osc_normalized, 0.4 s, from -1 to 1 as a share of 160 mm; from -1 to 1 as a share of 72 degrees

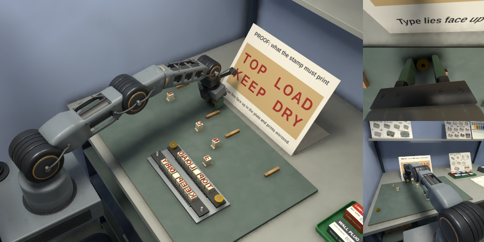R 744 107 30, 25 5 -97, 17 -99 -1, 39. Base. Camera -12 -851 1070, 39 62 -69, 84 -54 0

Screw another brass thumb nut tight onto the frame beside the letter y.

[0.000, 0.000, -0.004, 0.000, 0.000, 0.000, 0.96, 0.000, 0.000, 0.000]
